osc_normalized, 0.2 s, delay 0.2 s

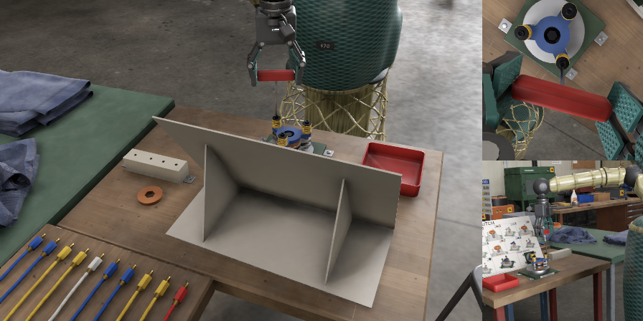R 722 8 210, 0 -1 -100, 33 -94 1, 83. Camera 1534 290 658, -71 -34 -62, -38 92 -7

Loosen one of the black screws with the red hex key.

[0.000, 0.001, 0.031, -0.004, -0.011, -0.063, -0.30]
